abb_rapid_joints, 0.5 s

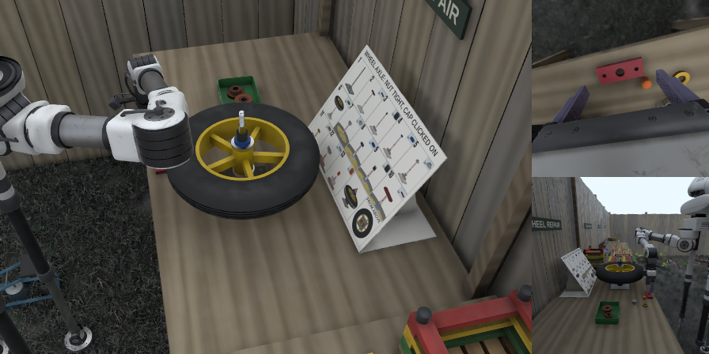R joints 36 101 -101 138 -91 75 -81, 517 169 865, 1 0 -100, -4 100 0, 110. Torso joints 640. Base. Camera 578 -919 1823, 14 69 -71, 98 -19 1
MoveAbsJ [35.8,101.2,-100.7,138.0,-90.9,74.5,-81.1], vmax, fine, tool0;
g_MoveTo 110.0;
Set_torso [639.8];
Set_base [0.0,0.0,0.0];

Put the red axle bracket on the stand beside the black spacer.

MoveAbsJ [34.0,97.5,-108.7,136.6,-99.1,71.6,-79.6], vmax, fine, tool0;
Set_base [-0.1,0.0,0.0];
